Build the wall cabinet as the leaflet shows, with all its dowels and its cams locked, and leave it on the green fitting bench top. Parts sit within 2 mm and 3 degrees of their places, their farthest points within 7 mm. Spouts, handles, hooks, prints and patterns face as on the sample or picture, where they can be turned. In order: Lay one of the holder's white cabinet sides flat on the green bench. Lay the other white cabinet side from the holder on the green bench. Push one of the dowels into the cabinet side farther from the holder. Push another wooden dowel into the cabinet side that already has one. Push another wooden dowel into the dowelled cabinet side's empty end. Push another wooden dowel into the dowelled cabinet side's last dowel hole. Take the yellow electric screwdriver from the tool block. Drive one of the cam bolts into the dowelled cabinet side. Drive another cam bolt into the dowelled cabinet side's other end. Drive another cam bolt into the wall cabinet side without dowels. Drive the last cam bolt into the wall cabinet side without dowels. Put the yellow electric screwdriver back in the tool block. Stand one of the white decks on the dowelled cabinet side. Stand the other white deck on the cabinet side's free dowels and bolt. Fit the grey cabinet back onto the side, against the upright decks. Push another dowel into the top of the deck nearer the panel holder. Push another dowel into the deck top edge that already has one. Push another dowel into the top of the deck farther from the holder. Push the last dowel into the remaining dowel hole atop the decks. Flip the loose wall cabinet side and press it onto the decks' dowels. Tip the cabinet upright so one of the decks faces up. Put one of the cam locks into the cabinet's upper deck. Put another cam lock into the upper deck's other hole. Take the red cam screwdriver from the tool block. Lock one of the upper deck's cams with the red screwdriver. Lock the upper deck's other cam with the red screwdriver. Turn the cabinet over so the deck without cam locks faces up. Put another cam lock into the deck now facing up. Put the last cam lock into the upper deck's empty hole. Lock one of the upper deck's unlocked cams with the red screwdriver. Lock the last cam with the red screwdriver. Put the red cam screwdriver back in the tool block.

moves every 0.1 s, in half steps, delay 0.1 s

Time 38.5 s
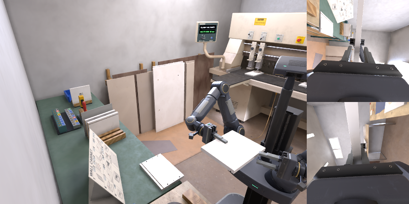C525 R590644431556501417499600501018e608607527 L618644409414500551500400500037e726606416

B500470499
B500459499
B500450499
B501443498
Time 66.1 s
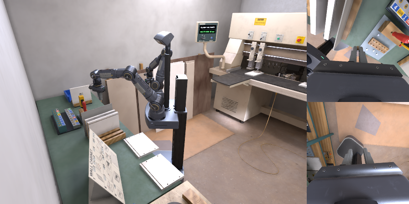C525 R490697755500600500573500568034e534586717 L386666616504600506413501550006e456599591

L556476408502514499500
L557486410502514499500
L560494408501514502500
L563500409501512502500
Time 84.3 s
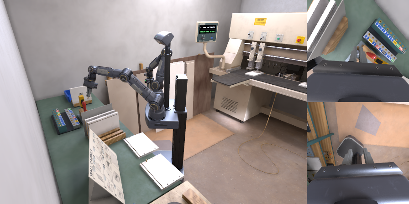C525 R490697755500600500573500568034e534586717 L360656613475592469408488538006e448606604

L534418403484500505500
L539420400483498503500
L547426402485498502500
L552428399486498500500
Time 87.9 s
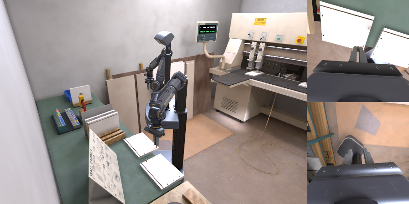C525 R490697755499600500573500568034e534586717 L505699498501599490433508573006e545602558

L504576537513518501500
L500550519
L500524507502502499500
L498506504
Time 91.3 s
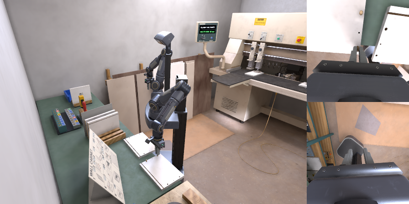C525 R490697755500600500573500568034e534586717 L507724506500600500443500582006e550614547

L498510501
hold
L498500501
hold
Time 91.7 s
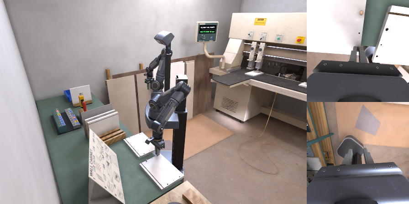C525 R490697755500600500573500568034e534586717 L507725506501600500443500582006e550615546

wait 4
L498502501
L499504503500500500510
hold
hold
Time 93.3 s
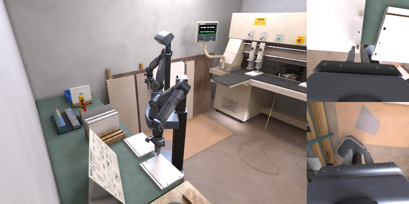C525 R490697755500600500573500568034e534586717 L507721506500600500443500582016e550613548

hold
L498498504498500501484
hold
hold
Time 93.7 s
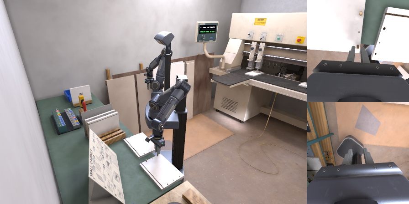C525 R490697754500600500573500568034e534586717 L507721506500600500443500582016e550612549

L498500501
hold
hold
L498500501
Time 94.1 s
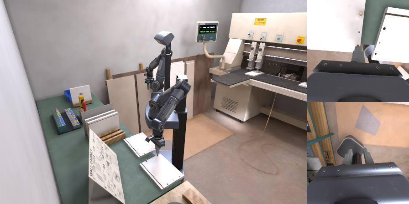C525 R490697754500600500573500568034e534586717 L507721506500600500443500582000e550612549

L498508501
L498516501
L497520502
L499522503
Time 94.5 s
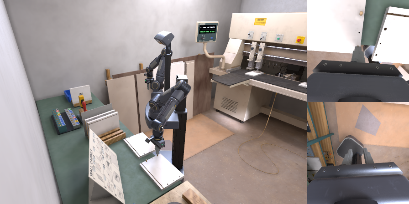C525 R490697755499600500573500568034e534586717 L507722506500600500443500582000e550613548

L499528503
L499530503
L499530503
hold
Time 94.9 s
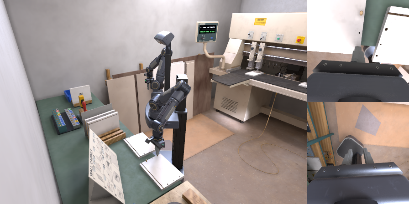C525 R490697755499600500573501568034e534586717 L507724506500600499443501582000e550614547

hold
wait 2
L499514503
L499500503
L499484503
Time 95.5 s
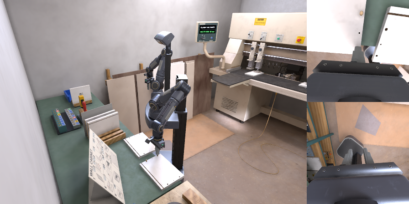C525 R490697755500600500573500568034e534586717 L507724506500600500443500582000e550614547

L498472504
L499476506
hold
hold
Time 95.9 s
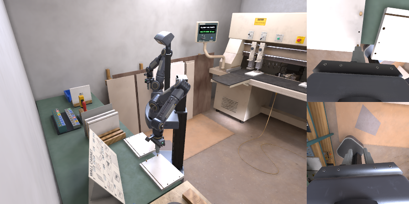C525 R490697755500600500573500568034e534586717 L507720506500600500443500582000e550612549

hold
hold
hold
Le473482498
Le448464500
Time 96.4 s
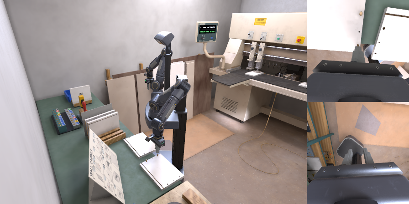C525 R490697755499600500573500568034e534586717 L507720506500600500443500582000e550612550

Le441462499
Le441468499
Le443472500
Le448478500
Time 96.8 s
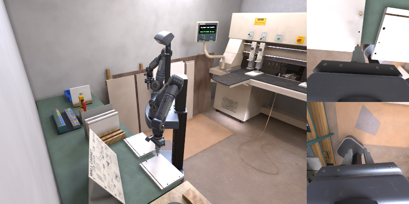C525 R490697755500600500573500568034e534586717 L507720506500600500443500582000e538604550

Le452484499
Le454488498
hold
Le487498499
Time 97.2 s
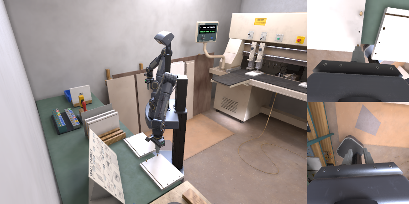C525 R490697754500600500573500568034e534586717 L507720506500600500443500582000e527599550

hold
hold
L483490515502498499520
L467478530500494500500e491484520
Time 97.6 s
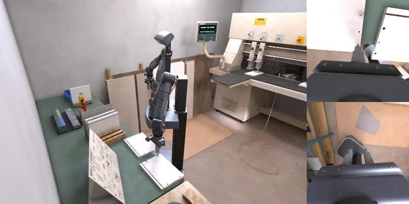C525 R490697754499600500573500568034e534586717 L507720507500600500443500582000e525599550

L449464546500492500500e485472536
L437452558500490500500e462462552
L431446567500490500500
L428444573500488500500
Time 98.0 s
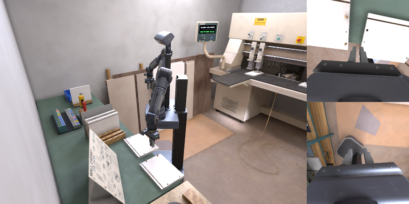C525 R490697755500600500573500568034e534586717 L497713515500600500438500579010e520592558

L431448574502488499500e377460605
L432448576502490499500e380474617
L433446577500490500500e409486625
L434444576501490502500
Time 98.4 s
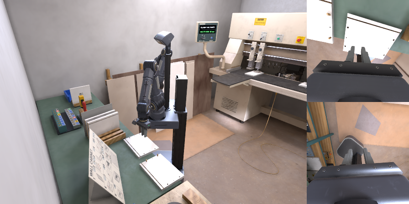C525 R490697755500600500573500568034e534586717 L481700532501600500431501573020e495584581

L434444579501490502500
L435448581501490502500
L437450580501490502500
L435450581501490502500e504520601
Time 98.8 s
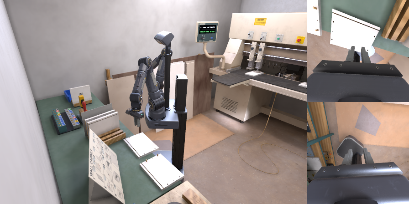C525 R490697755500600500573500568034e534586717 L468689549501600500426501567020e485585608

L434452584500490500500e517518588
L434456584500490500500
L433456582501490502500
L433460585503490501500
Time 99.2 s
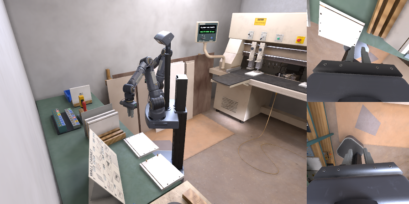C525 R490697755500600500573500568034e534586717 L454679567501600499421501561020e487589629

L431462586503490501500
L429464587500490500500
L429470587500490500500
L429474587501488502500
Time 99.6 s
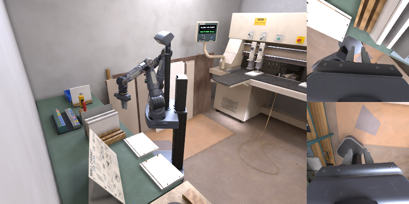C525 R490697755500600500573500568034e534586717 L440671585501600499416501555020e488596643

L426480586503488501500
L424484585503490501500e480532532
L421492585501490502500
L419498586501488502500
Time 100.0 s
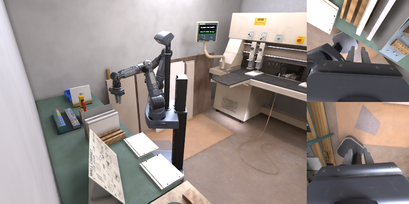C525 R490697755499600500573500568034e534586717 L425667603501600500412501548020e486602651

L420504583501488502500
L419512581501490502500e460538518
L417522578500490500500e451542516
L416530574500488500500e448544511
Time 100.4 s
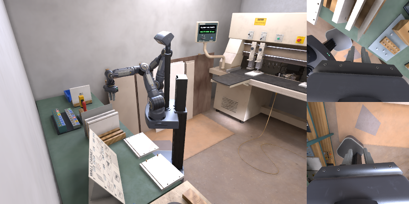C525 R490697755499600500573500568034e534586717 L409669620501600500409501540020e478610656

L416538569501488502500e447544505
L417546564502490503500e444548502
L418556558501490502500
L421562552501490502500
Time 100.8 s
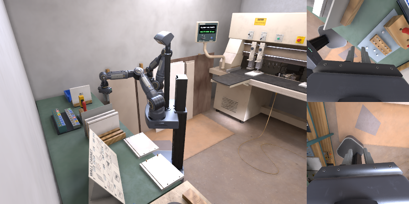C525 R490697755499600500573500568034e534586717 L391679635501600500405501533020e467621658

L423566546501490502500
L425570542499492503500
L425578538500492504500e442566482
L427580531502492503500e441568473
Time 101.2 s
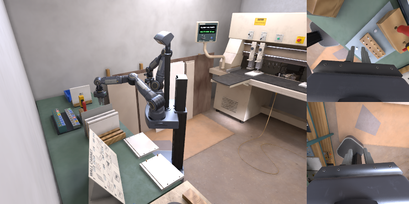C525 R490697755499600500573500568034e534586717 L376694645502600499403502526020e454633655

L432582526501492502500e439570463
L439578524501492502500
L457566518
L476546508
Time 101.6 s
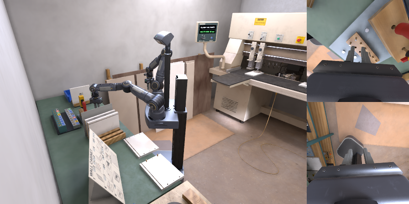C525 R490697755500600500573500568034e534586717 L364710650502600500402502521020e441648648

L489524505
hold
hold
hold
hold
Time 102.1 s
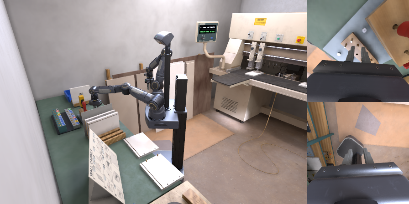C525 R490697755500600500573500568034e534586717 L361716651501600500402501520020e438652645

hold
hold
L500514500498498501500
L501528497
L502532499498498501500
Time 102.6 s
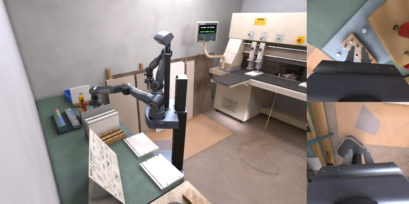C525 R490697755500600500573500568034e534586717 L361718651500600500402500519020e438653646

L500530500499498503480
L499520503
L499508503500500500500
hold
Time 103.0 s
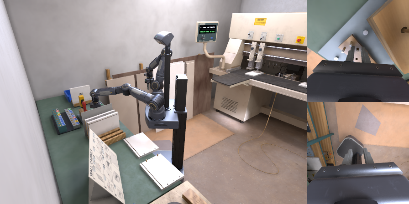C525 R490697755500600500573500568034e534586717 L361723651499600500402499518016e439655647

L500500500
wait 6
L500502500
hold
hold
L501486502
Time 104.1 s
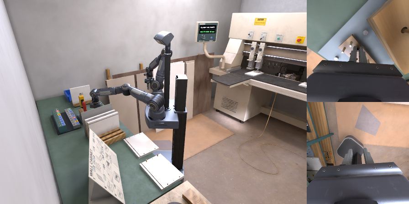C525 R490697755500600500573500568034e534586717 L361723650499600500402499518006e439655647

L501468502
L501450502
L500444500e501480497
L498446501
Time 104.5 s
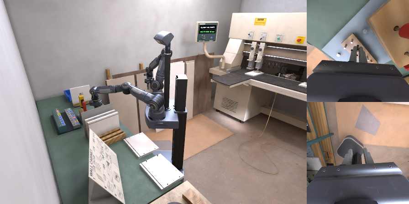C525 R490697755500600500573500568034e534586717 L361716651499600500402499518006e439652647

L500462500
L500480500
hold
hold
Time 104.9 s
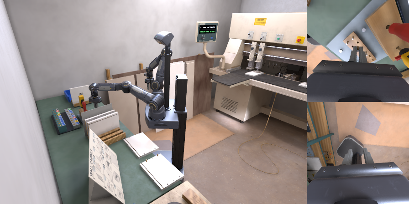C525 R490697755500600500573500568034e534586717 L361709650499600500402500518006e440648646

hold
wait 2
Le499488494
Le497476488
Le497472483
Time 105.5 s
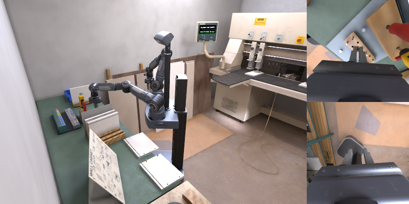C525 R490697755500600500573500568034e534586717 L361709650500600500402500518006e439647646

Le496474482
Le494476480
Le494476480
Le493478478
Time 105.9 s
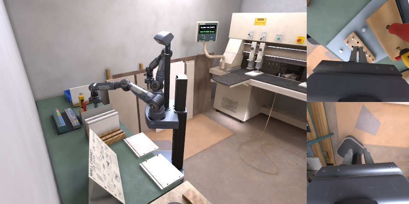C525 R490697755500600500573500568034e534586717 L361709650500600500402500518006e439642642

Le494480475
Le493482474
Le491484475
Le491488475
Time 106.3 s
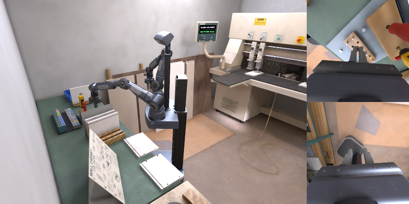C525 R490697755500600500573500568034e534586717 L361709650500600500402500518006e437637637

Le492490476
hold
hold
hold
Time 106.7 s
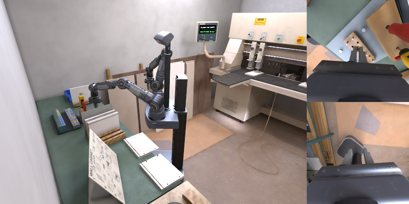C525 R490697755500600500573500568034e534586717 L361709650499600500402500518006e436635632

L520490497500502500500
L541478491500504500500
L566464485500508500500
L585458478499510498500
